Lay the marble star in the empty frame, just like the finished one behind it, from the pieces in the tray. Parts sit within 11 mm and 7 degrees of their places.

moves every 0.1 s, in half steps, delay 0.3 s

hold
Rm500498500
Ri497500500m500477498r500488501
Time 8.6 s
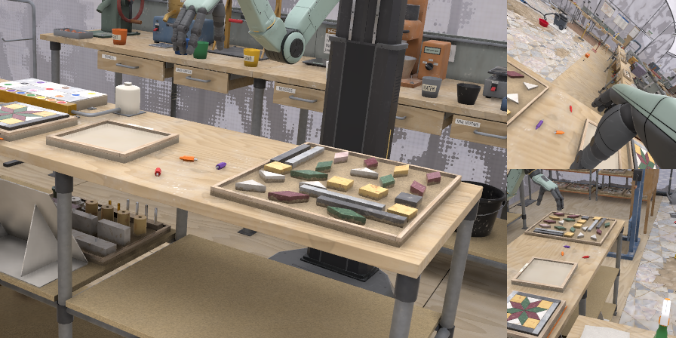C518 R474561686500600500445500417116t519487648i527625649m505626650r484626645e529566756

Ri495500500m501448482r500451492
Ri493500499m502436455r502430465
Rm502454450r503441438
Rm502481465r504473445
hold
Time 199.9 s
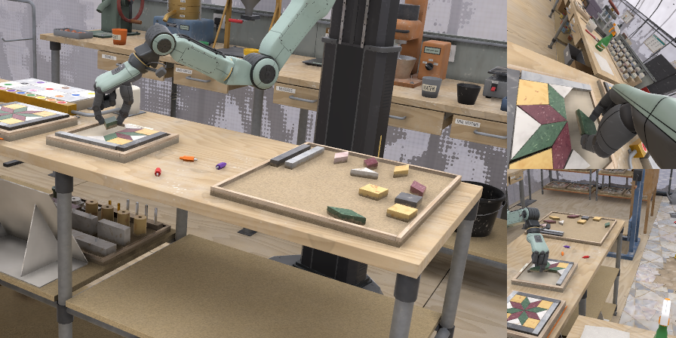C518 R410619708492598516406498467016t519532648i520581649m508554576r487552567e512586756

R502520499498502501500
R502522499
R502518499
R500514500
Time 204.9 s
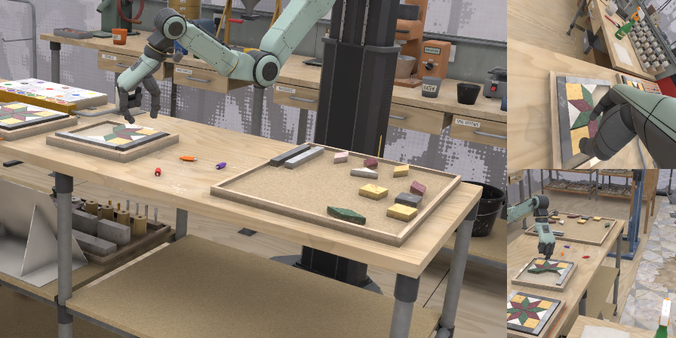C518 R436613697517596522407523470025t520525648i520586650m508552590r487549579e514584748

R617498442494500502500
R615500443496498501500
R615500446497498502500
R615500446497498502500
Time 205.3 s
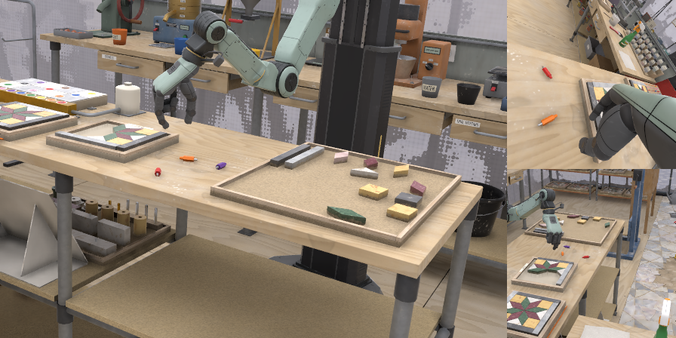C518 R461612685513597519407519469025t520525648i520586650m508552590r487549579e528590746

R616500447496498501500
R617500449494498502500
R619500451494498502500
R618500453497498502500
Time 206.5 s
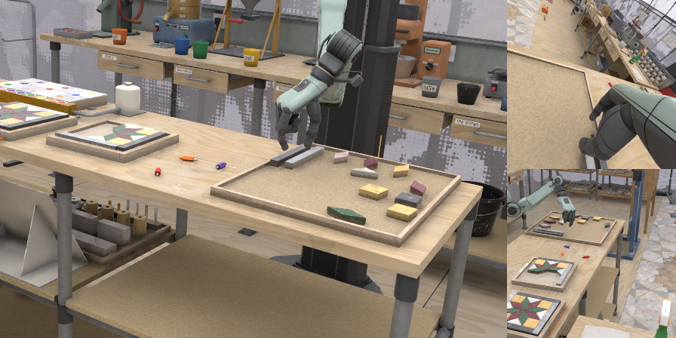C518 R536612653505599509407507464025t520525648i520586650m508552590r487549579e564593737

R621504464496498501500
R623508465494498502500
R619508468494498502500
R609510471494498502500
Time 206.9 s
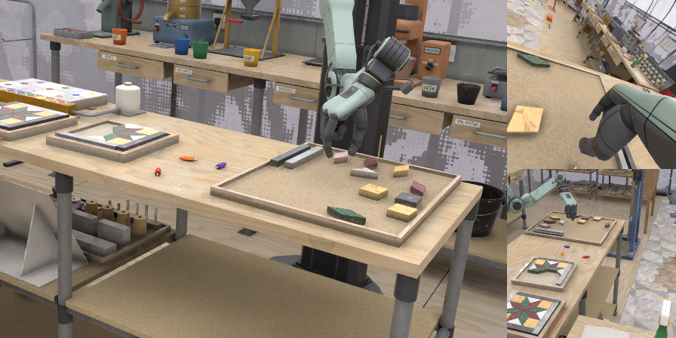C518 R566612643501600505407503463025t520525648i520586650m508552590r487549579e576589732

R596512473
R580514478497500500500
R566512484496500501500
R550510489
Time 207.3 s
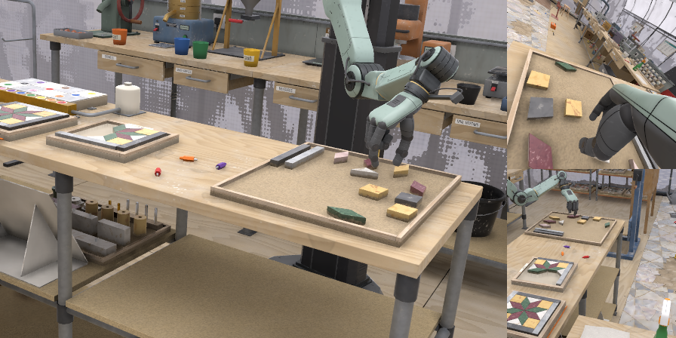C518 R593614636498600501408499462025t520525648i520586650m508552590r487549579e589582727

R534508491
R519504495
hold
R500500500
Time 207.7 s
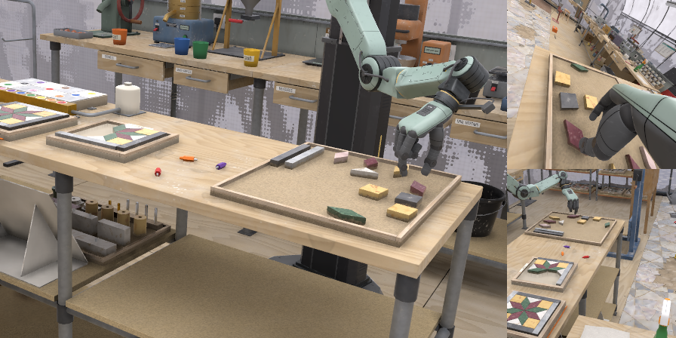C518 R607617632497600500408497462025t520525648i520586650m508552590r487549579e598575723

hold
hold
R500512500498500501500
R500526500
R500532500
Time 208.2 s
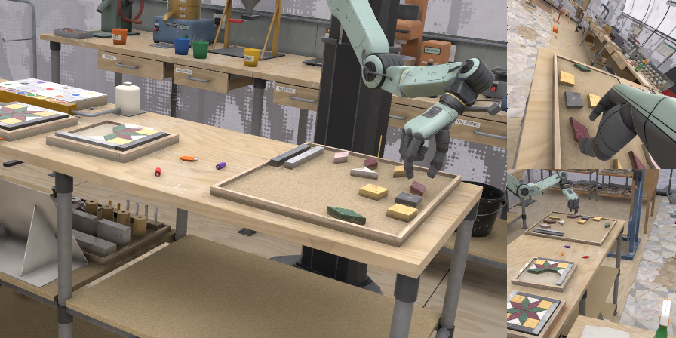C518 R611618631498600499408498462025t520525648i520586650m508552590r487549579e599574722

R500528500
R500522503
R500514503
R500508500
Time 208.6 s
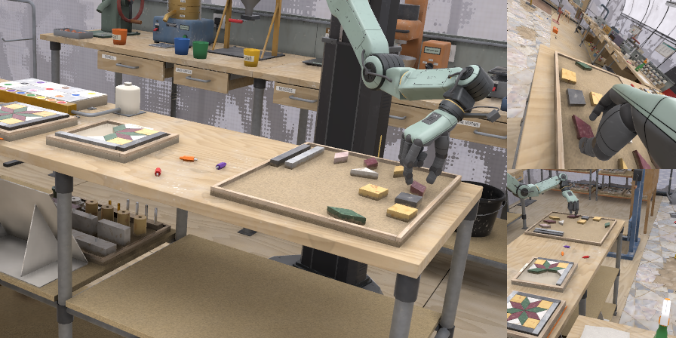C518 R611622631497600499408497462025t520525648i520586650m508552590r487549579e599575723

R500504500
hold
hold
hold
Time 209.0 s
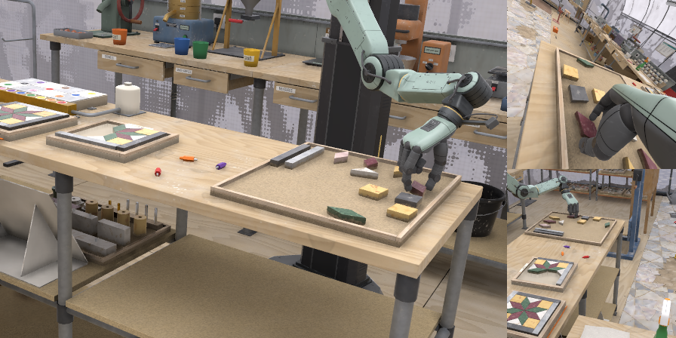C518 R611626631497600499408497462025t520525648i520586650m508552590r487549579e599575723

Rt500503500i500497500
Rt499506500i500494500
Rt500509500i501491500
Rt500501500i500498500
Rt501506499i501493498m500500498r500500499
Rt501514497i502486496m500500496r500500496
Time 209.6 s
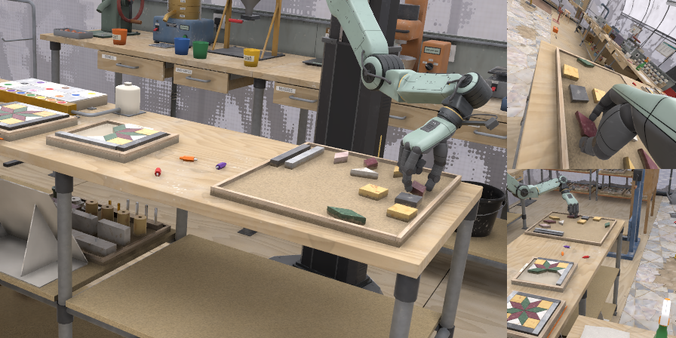C518 R611626631497600499408497462022t520528648i520584650m508552590r487549579e599575724

Rt502519495i503482495
Ri502483495m500500496r500500496
Rt502519495i502481495m500500496r500500497
Rm500500496r500500497
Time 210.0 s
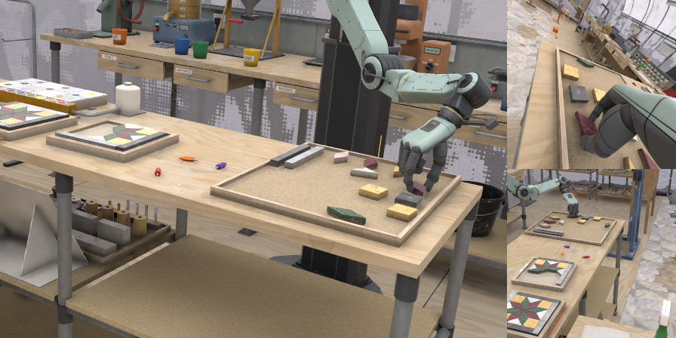C518 R611626631497600499408497462017t520530648i521580650m508552588r487549578e599575724

Rm500500496r500501497
Rm500500496r500501497
R500494500
R500486500m500500497r500501497
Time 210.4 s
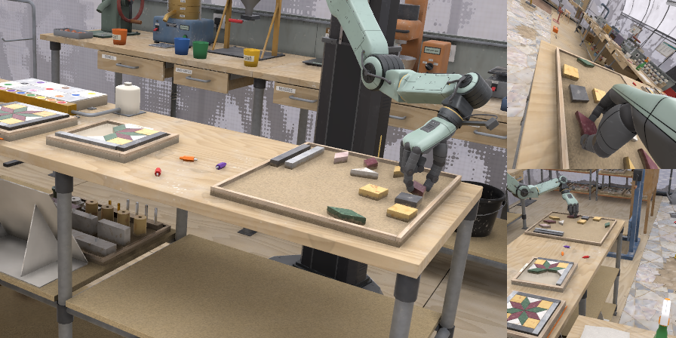C518 R611626631497600499408497462016t520532648i520580650m508553582r487549573e599575724

R500478500
R500472500m500501498r500501498
R500472500
R500476500
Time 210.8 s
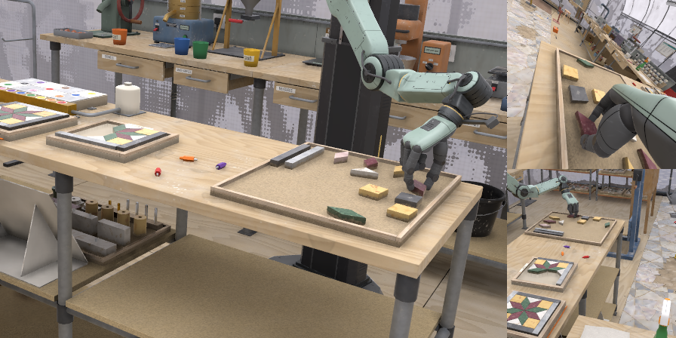C518 R611625631497600499408497462016t520531648i520580650m508553578r487550570e599575723

R498484501
R500490500
hold
hold
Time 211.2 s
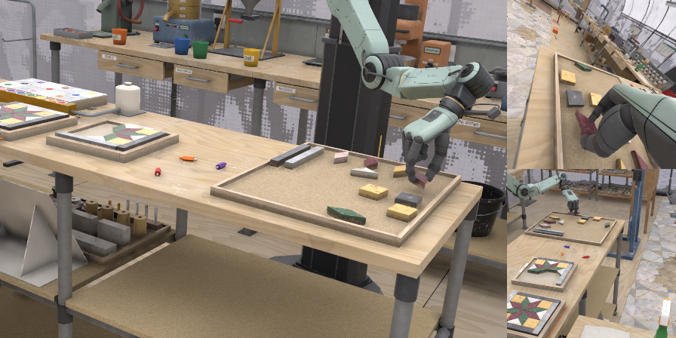C518 R611619631497600499408497462017t520531648i520580650m508554576r487551568e599574723

hold
R477492503500504500500
R451484505500506500500
R422480507500508500500
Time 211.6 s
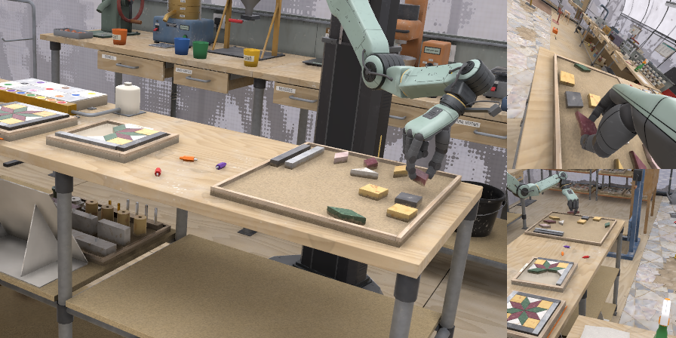C518 R611618631497600499408497462017t520531648i520580650m508554576r487551568e599574723

R403476509500510500500
R391476509500514500500
R383476510500514500500
R380480512501514502500
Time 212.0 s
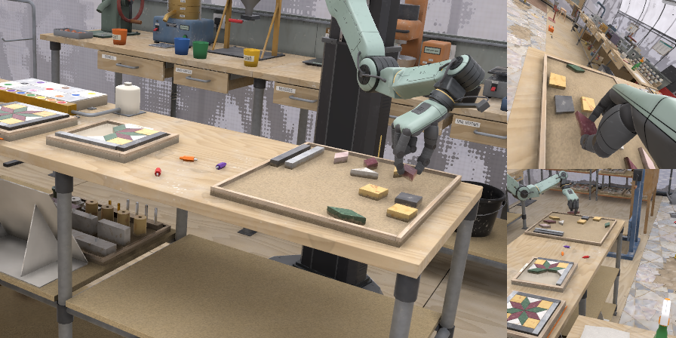C518 R604616632497600499406497465017t520531648i520580650m508554576r487551568e594577724

R379484511501514502500
R379486511501514502500
R379482511500514500500
R379480511500514500500
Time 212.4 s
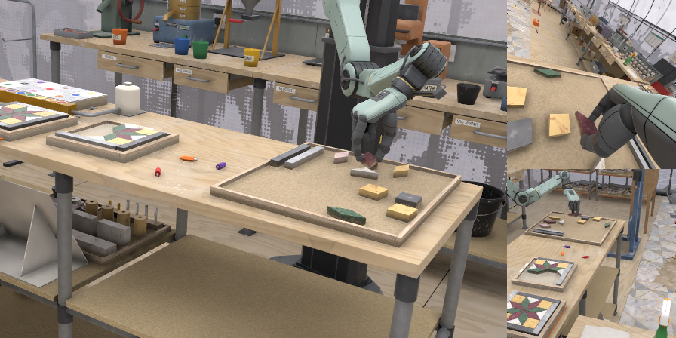C518 R579611634498600499403497474017t520531648i520580650m508554576r487551568e583582725

R379480511500514503500
R382478511500514503500
R385478511501514502500
R393480510501514502500
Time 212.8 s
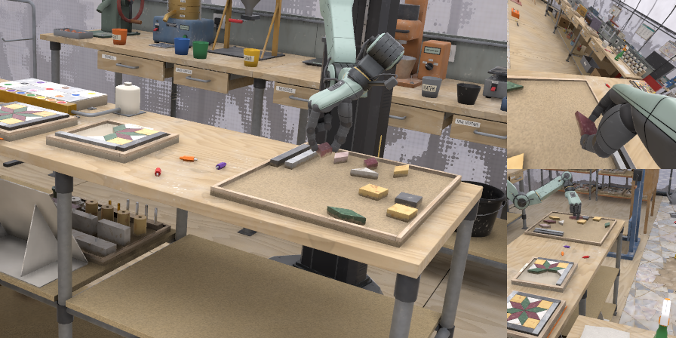C518 R548607637498600499401498486017t520531648i520580650m508554576r487551568e571584724

R407482507498512501500
R422484507498510501500
R435488508501508502500
R451490505501506502500
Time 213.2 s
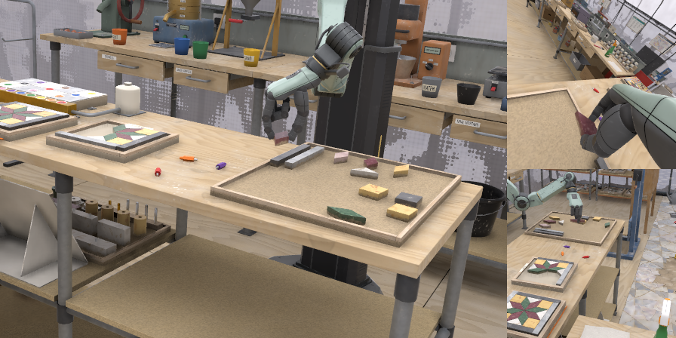C518 R523602639497600500400497497017t520531648i520580650m508554576r487551568e560582722

R464492503
R481496502498502501500
hold
hold
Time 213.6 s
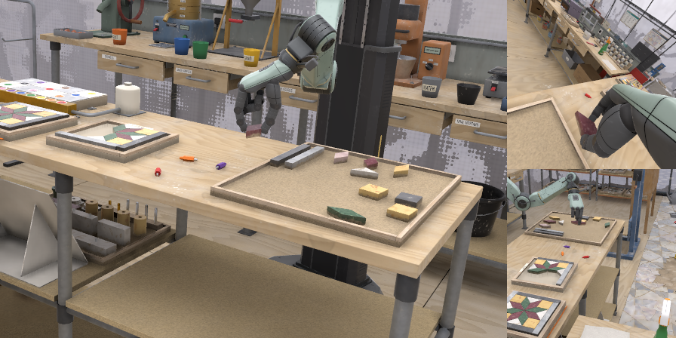C518 R509600640497600500400497502017t520531648i520580650m508554576r487551568e553580720

hold
R500504500
R500516500e500518500
R500534500e502536499
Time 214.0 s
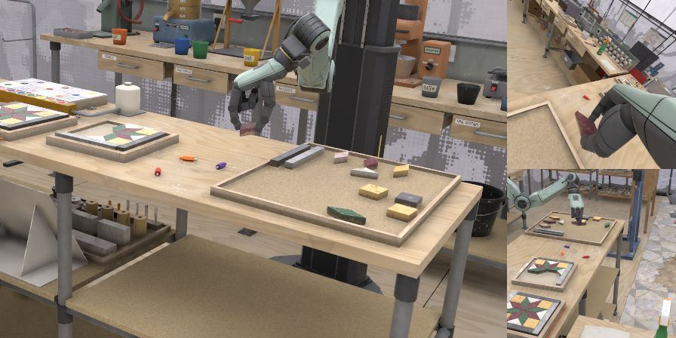C518 R505599641497600500400497504017t520531648i520580650m508554576r487551568e552580720

R500544500e500544500
R500544500e500542500
R500538500e500540500
R500524500e500530497
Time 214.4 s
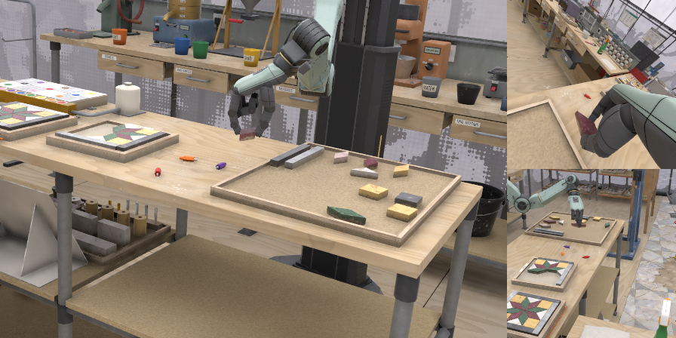C518 R505603641497600500400497504017t520531648i520580650m508554576r487551568e552584721

hold
hold
hold
hold
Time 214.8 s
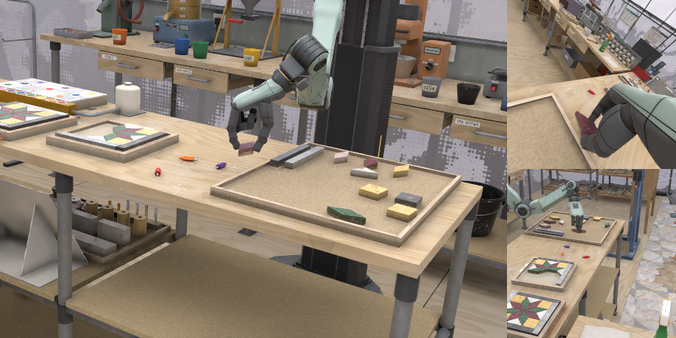C518 R505612640497600500400497504017t520531648i520580650m508554576r487551568e552592720

hold
R479500512500502500500
R456500524500504500500
R433498534500508500500
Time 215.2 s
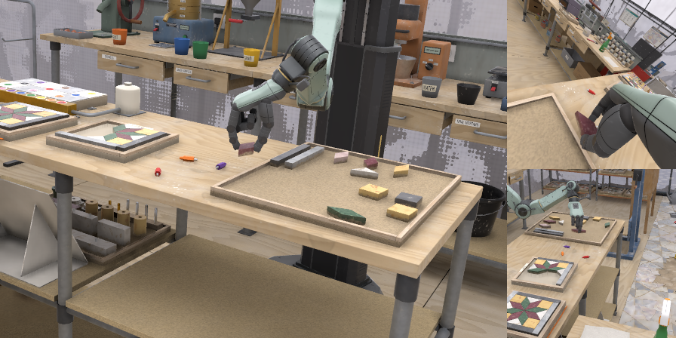C518 R505612640497600500400497504017t520531648i520580650m508554576r487551568e552592720

R415498541500510500500
R403498548500512500500
R395498554500512500500
R392498554501512502500
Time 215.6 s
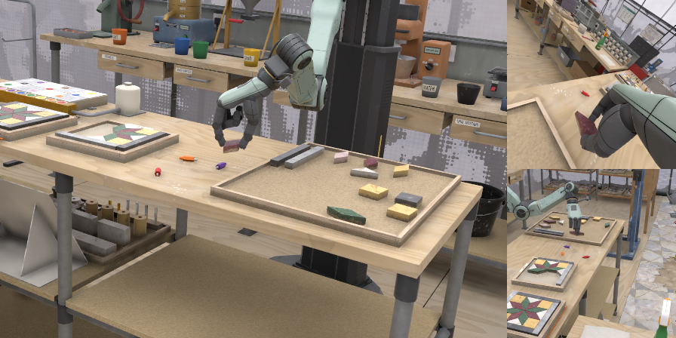C518 R494611646497600500400497508017t520531648i520580650m508554576r487551568e547593722

R392498554501512502500
R392498554500512500500
R392500554500514500500
R392500554500514503500
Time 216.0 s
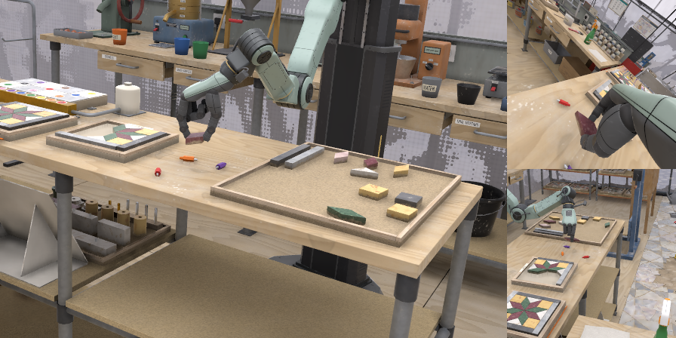C518 R474611656497600500401497516017t520531648i520580650m508554576r487551568e537593726

R392500554500512503500
R394498552501512502500
R395500554501512502500
R397506553500512503500
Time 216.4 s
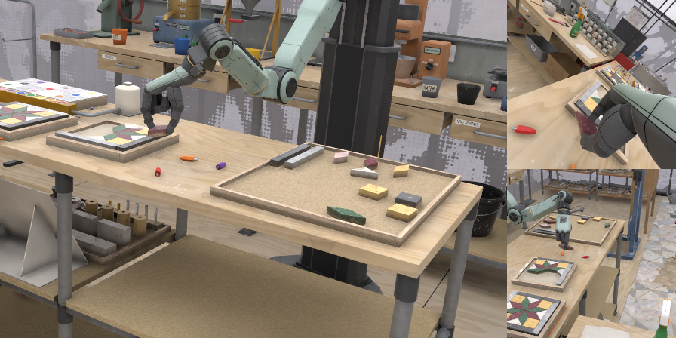C518 R447612670497600501404497527017t520531648i520580650m508554576r487551568e525591730

R398514552498512501500
R408516544498510501500
R420518540500510503500
R433520534501508502500
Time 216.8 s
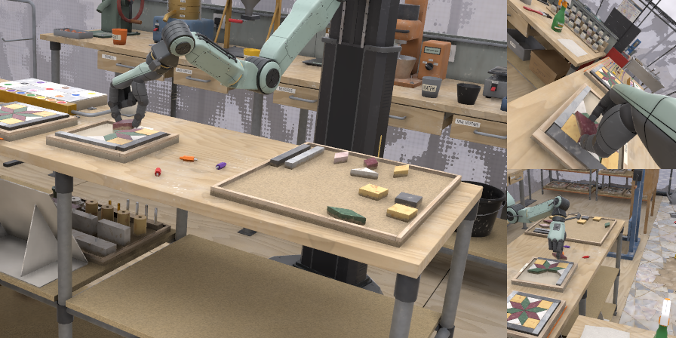C518 R423613682498600502407497536017t520531648i520580650m508554576r487551568e512585733

R447518526501506502500
R461512518500504503500
R471508512500504503500
R485504504
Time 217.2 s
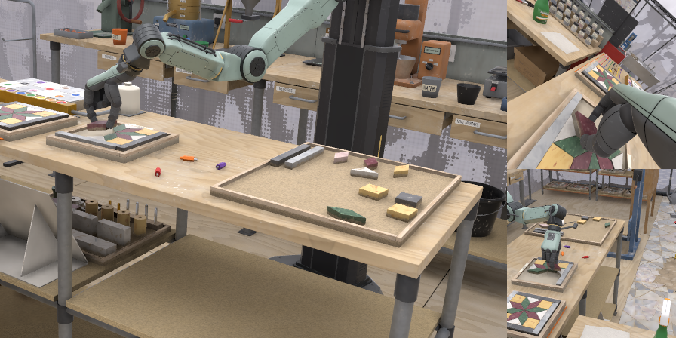C518 R406617691498600502409497542017t520531648i520580650m508554576r487551568e502578735

R496502501
hold
Rt501519495m500501499r500501499
hold
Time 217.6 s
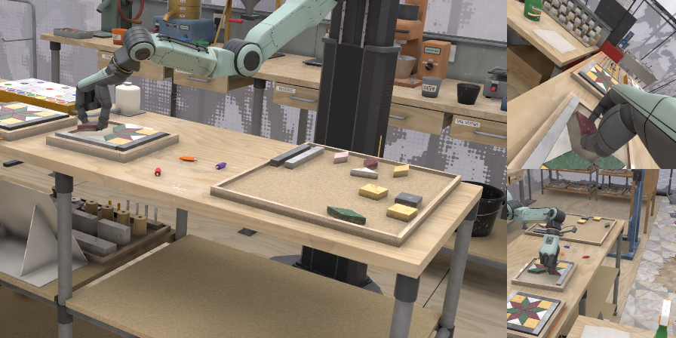C518 R400619693497600502410497544017t520531648i520580650m508554576r487551568e498574736

hold
R501510502
R503520500497500500500
R503524500
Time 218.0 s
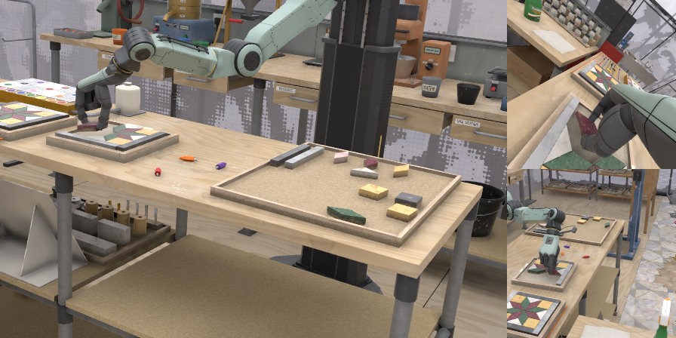C518 R400619693497600502410496544017t519531648i520580650m508554576r486552567e498574736

R500520500
R500516500
R499508498
R499504498
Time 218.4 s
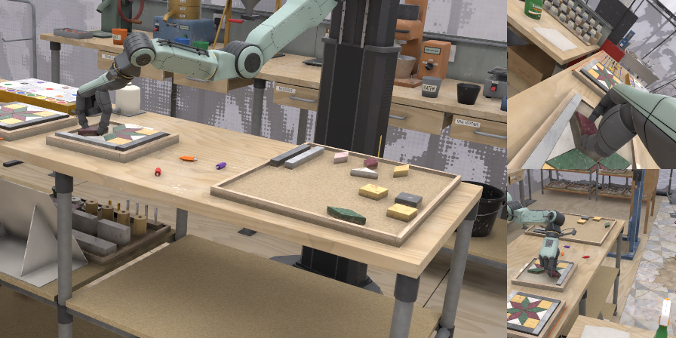C518 R401623693497600501410497544017t519532648i520580650m508555575r486552567e498576736

hold
R500500500
hold
hold
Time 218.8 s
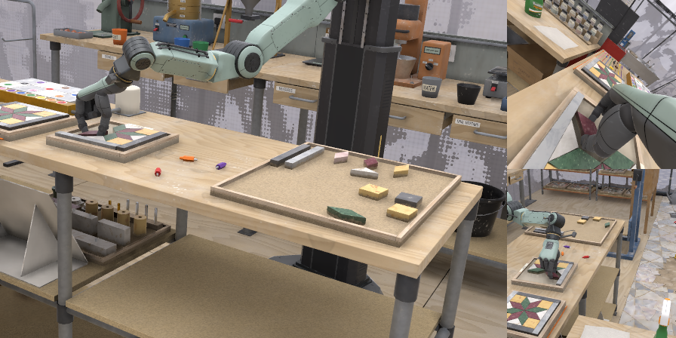C518 R400625693497600501410497544017t519532648i520580650m508555575r486552567e498576736

Rt501510498i502490498
Rt501500500i500499500
Rt500499500i500501500
hold
Rt500499500i500501500
hold
Rt500498500i500502500
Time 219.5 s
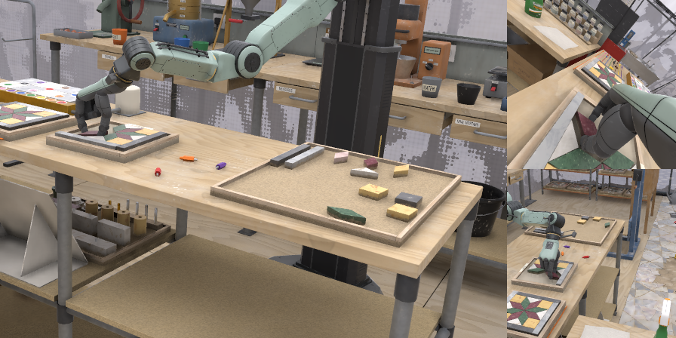C518 R400625693497600501410497544020t519529648i520582650m508555575r486552567e498576736

hold
Rm500500501r500500501
Rm500499506r500498506
R500500500499500496500i499501500m500498509
R498496501496500488500m500498509r500499506
R495492504491500482500i500501500m500499507r500499506
R495492504488500479500m500499504r500499506
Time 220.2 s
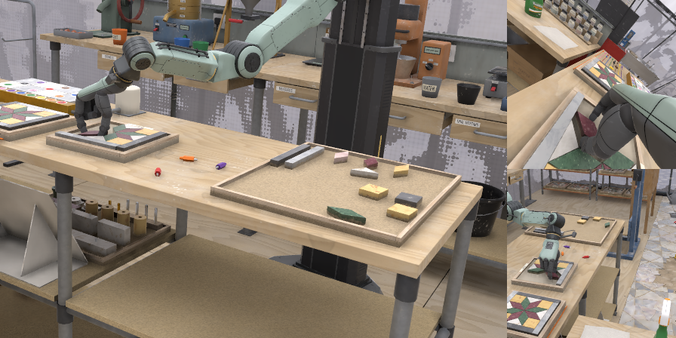C518 R400625693497600501410497544023t519528648i520584650m508554579r487550570e498576736

R495492504488500479500m500500503
R495492504490500480500m500501502r500499502
R503494500491500482500
R510496497495500487500t500499500r500500501
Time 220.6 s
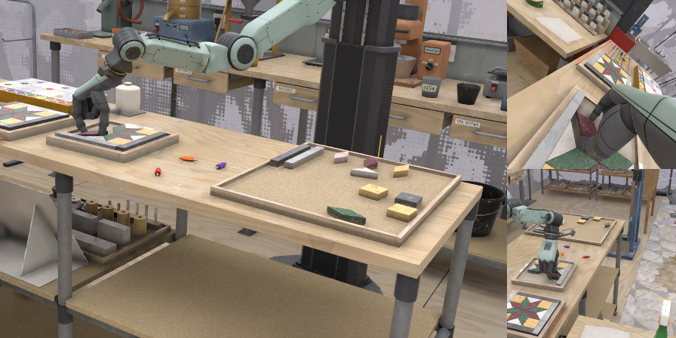C518 R400624693511599494411513544022t519528648i520586650m508551588r487549578e493570737

R517498492497500492500
R521500488
R521500488
R515500491
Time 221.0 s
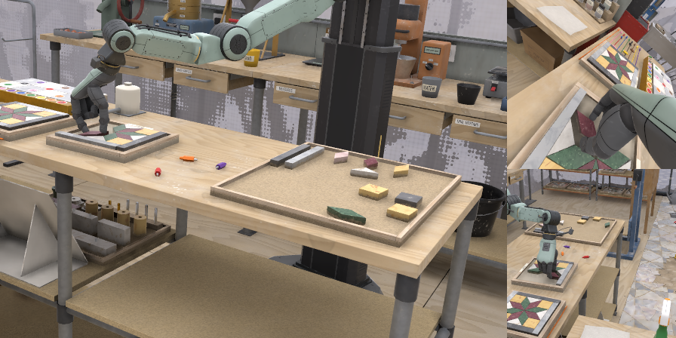C518 R401623693522597489413525543023t519527648i520586650m508552589r487548579e488564738

R509500495i499498499
R504500499
R500496500
R498488501
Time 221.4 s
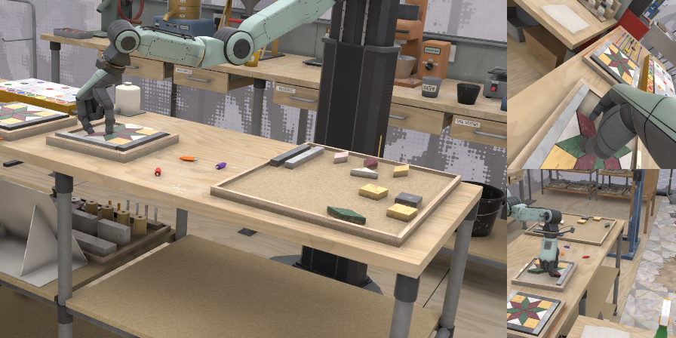C518 R406623690523597488413526543024t519527648i520586650m508552589r487549580e491567737

R498482501i500500501
R498478501
R500476500
R500480500
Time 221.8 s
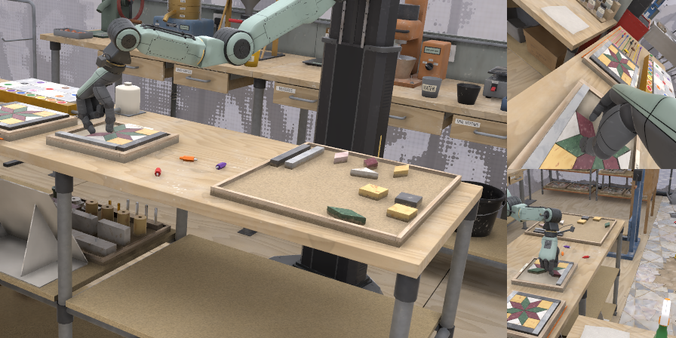C518 R406621690523596488413526543023t519527648i520585649m508552589r487549580e491567737

R500488500
R500492500
hold
hold
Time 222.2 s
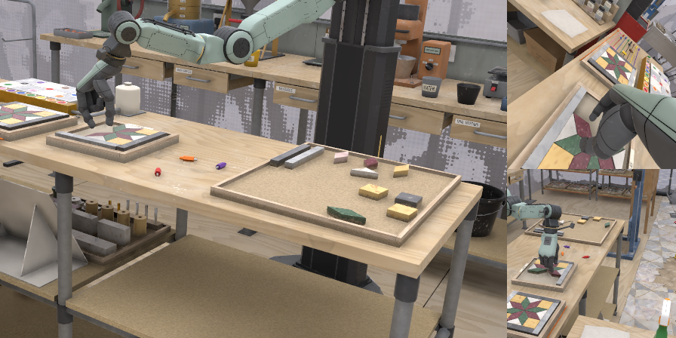C518 R406617690523596488413526543023t519527648i520585650m508552589r487549580e490566737

hold
R521494488500496500500t501497500i500503499
R546490474501490502500t501494500i500506499
R573488461502484503500t500491500i499509500
R592486449502480503500i500506500
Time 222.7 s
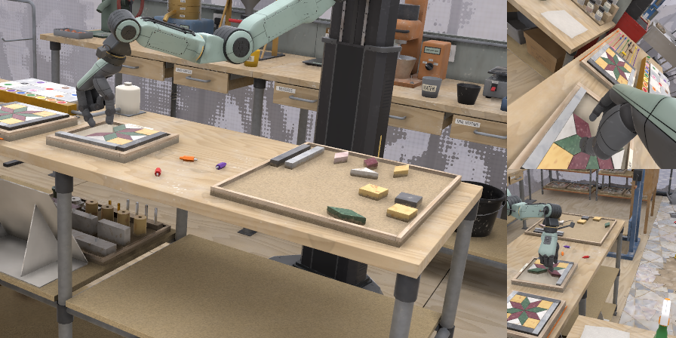C518 R406616690523596488414526543023t519527648i520585650m508552589r487549580e490566737

R606488440502476503500t500496500i500503500
R612492438502476503500
R614494439501476502500
R614496439501474502500
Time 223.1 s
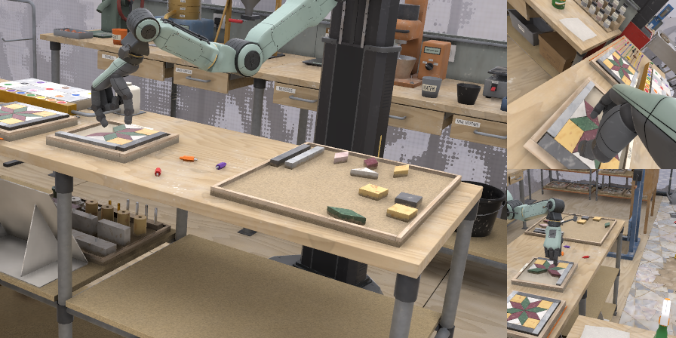C518 R418614684522597491410524535034t519520648i519593650m508553589r487549580e500575735

R613496437501474504500
R613498437501476504500
R613500437500476503500
R614502439500474503500
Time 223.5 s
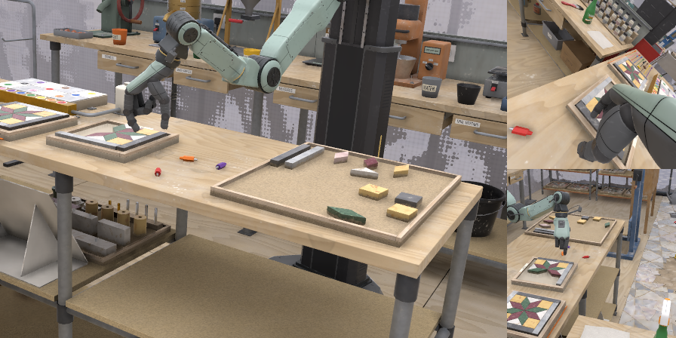C518 R445612669520598497403520516037t519518648i520594650m508553589r487549580e514585730

R614500439500474503500
R613500440500476503500
R613500440500476503500
R613500440500476503500
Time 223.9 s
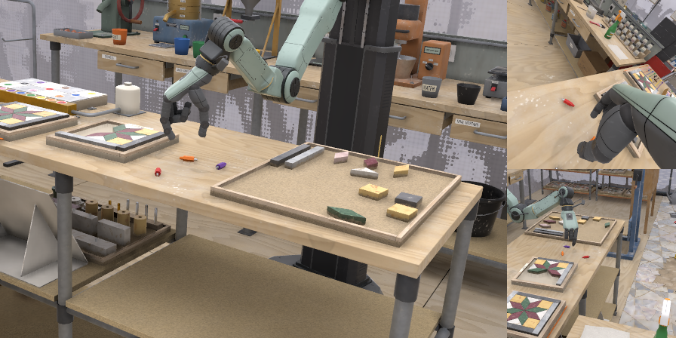C518 R470611655516599500401516497037t519518648i520594650m508553589r487549580e528590727

R612500438500476503500
R612500438498474504500
R613500440498474504500
R613500440498476504500
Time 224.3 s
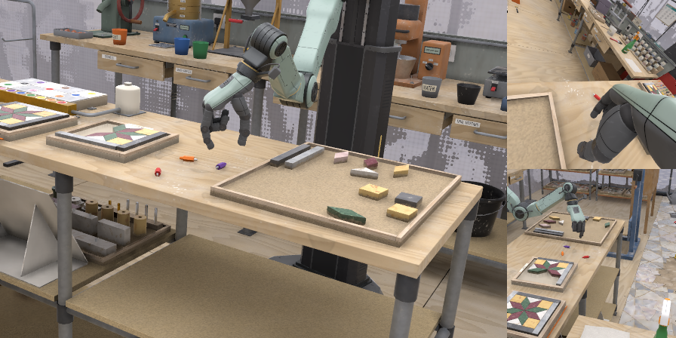C518 R495611642512599503403513478037t519518648i520594650m508553589r487549580e541592723

R613500440497476502500
R613500440497476502500
R613500440495476504500
R613500440495476504500
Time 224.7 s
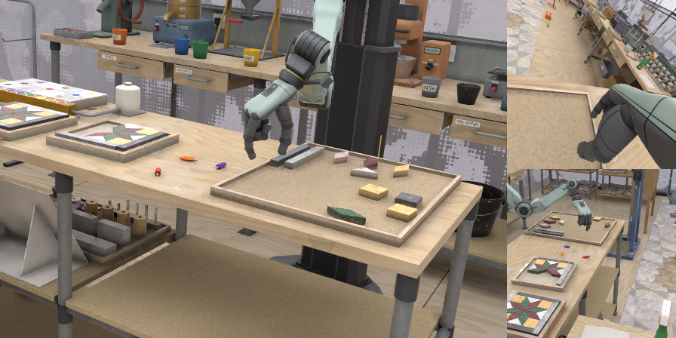C518 R520612628508600505409509460037t519518648i520594650m508553589r487549580e553590718

R611504441495474504500
R611504441495474504500
R611508441496476501500
R608508441496476501500
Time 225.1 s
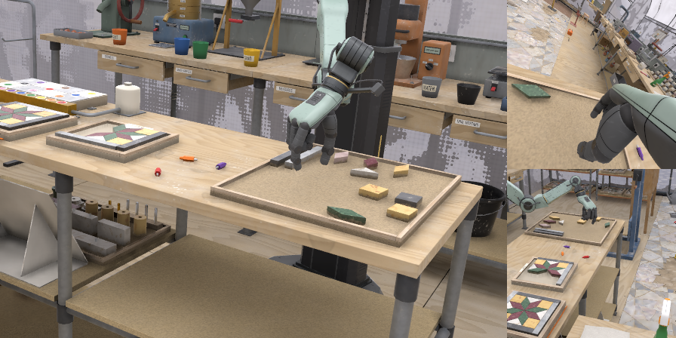C518 R546612615504600504418505444037t519518648i520594650m508553589r487549580e565586713

R599510445494478502500
R590512453494480502500
R573514461496484501500
R558514467496486501500
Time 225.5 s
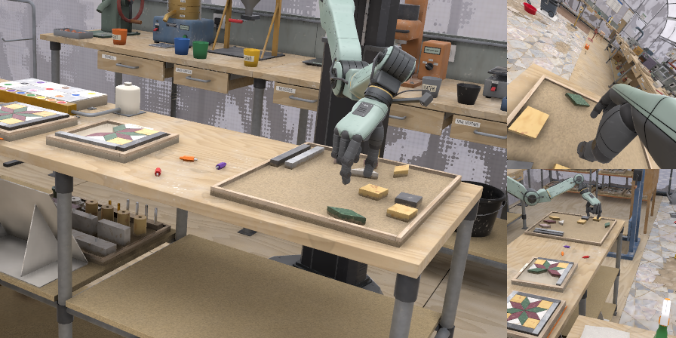C518 R570614602501600502430502429037t519518648i520594650m508553589r487549580e576578707

R543510474497490500500
R529508482497494500500
R514504492497496500500
R505502496
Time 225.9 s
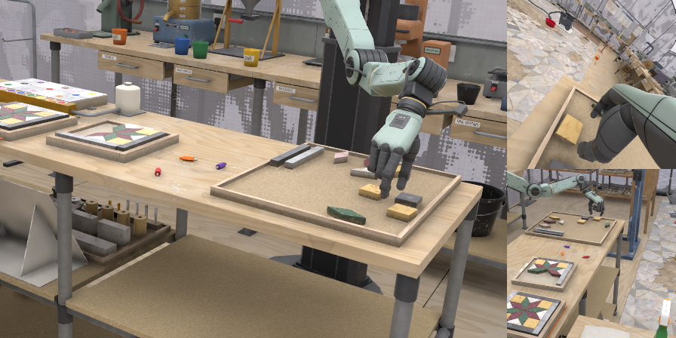C518 R588617592498600500440499420037t519518648i520594650m508553589r487549580e584569703

hold
hold
hold
R500514500499500498500
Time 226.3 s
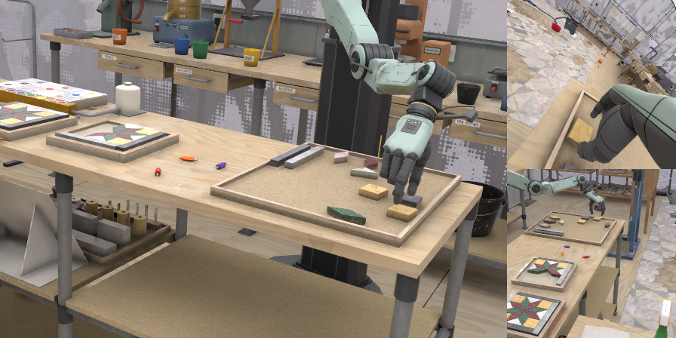C518 R592618590498600499443498418037t519518648i520594650m508553589r487549580e586565701

R499526498
R497532500
R499528498
R500522500
